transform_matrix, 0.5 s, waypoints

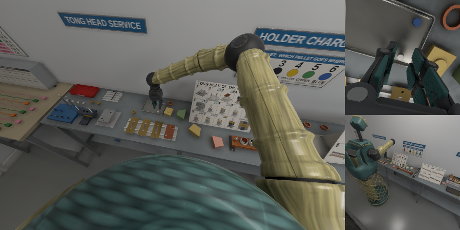R 688 265 918, -1 -2 -100, 3 -100 2, 28. Base. Camera 121 17 1636, 57 14 -81, 23 -97 0
matrix: 1.000 0.029 -0.006 0.688 0.029 -0.999 -0.016 0.265 -0.006 0.016 -1.000 0.918; gripper: 0.028
base: 0.000 0.000 0.000

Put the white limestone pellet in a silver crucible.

matrix: 1.000 0.029 -0.006 0.688 0.029 -0.999 -0.016 0.264 -0.006 0.016 -1.000 0.874
